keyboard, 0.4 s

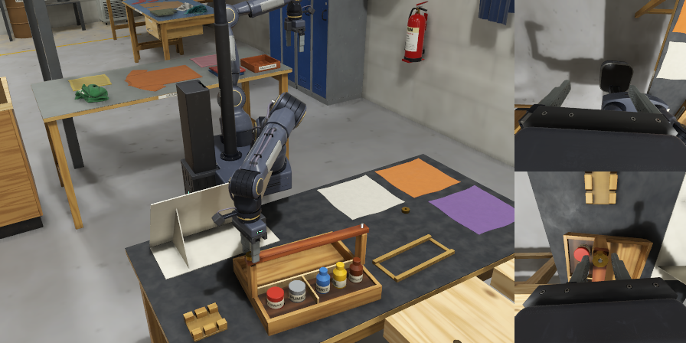R -55 858 1104, 0 100 0, -52 0 86, 41. L 145 577 2228, 0 100 0, 40 0 -92, 110. Base. Camera 1060, -2 48 88, 100 4 0

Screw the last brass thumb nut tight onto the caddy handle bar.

R> r4 w1 z5
